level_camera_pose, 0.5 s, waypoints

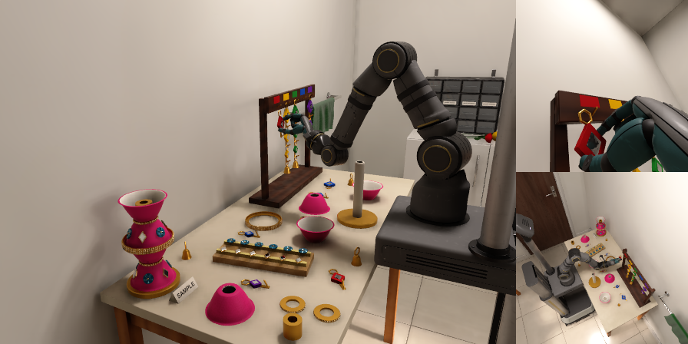R 75 250 1265, -89 7 44, 28 -68 68, 19, tips 13 16 105, 13 59 105, 6 38 52. Base. Camera 537, -1 31 95, 100 3 0
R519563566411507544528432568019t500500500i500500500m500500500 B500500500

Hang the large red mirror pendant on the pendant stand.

R522557573413498549539435566005t501512498i501489498m500500501
